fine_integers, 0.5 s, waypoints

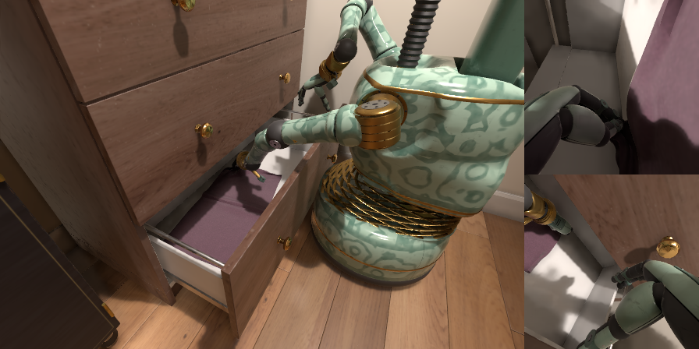R 279 -94 393, -11 -25 -96, 98 -18 -6, 81, tips 13 -10 103, 18 89 104, 3 90 105. L 542 3 128, 66 0 -75, -31 91 -28, 0, tips 18 -45 100, 20 -51 107, 5 -36 101. Camera 58 673 705, 38 -70 -61, -88 -47 0
27877,-9415,39278,22903,19271,-3720,8060,1264,-1039,10329,1780,8900,10427,341,8963,10528,54189,307,12824,-5142,23765,-1983,0,1798,-4503,10033,1971,-5094,10695,504,-3600,10117

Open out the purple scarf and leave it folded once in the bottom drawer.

27875,-9430,39274,22903,19266,-3725,8060,1258,-1031,10331,1784,8896,10429,337,8961,10529,55097,268,12577,-5633,23859,-867,0,1817,-6834,8402,1543,-2070,9081,374,-3242,9892
